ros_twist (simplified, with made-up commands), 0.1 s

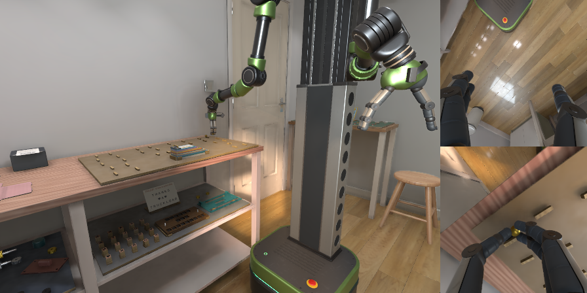R 71 -671 51, 0 0 -100, 50 87 0, 5, tips 0 -12 145, 12 10 147, -12 11 147. L 321 391 213, 0 0 -100, -58 82 0, 126, tips 0 75 145, 12 -74 147, -12 -74 147. Base. Camera 1018 530 295, -63 -75 -22, -76 65 -3

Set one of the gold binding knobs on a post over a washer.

right_twist: {linear: {x: 0.010, y: 0.003, z: 0.112}, angular: {x: 0.01, y: 0.01, z: 0.26}}
right_gripper: {position: 0.000}
right_thumb: {thumb_x: 0.000, thumb_y: 0.000, thumb_z: 0.000}
right_index: {index_x: 0.000, index_y: 0.000, index_z: 0.000}
right_middle: {middle_x: 0.000, middle_y: 0.000, middle_z: 0.000}
left_twist: {linear: {x: 0.000, y: 0.000, z: 0.000}, angular: {x: 0.00, y: 0.00, z: 0.00}}
left_gripper: {position: 0.126}
left_thumb: {thumb_x: 0.000, thumb_y: 0.000, thumb_z: 0.000}
left_index: {index_x: 0.000, index_y: 0.000, index_z: 0.000}
left_middle: {middle_x: 0.000, middle_y: 0.000, middle_z: 0.000}
cmd_vel: {linear: {x: 0.000, y: 0.000}, angular: {z: 0.00}}
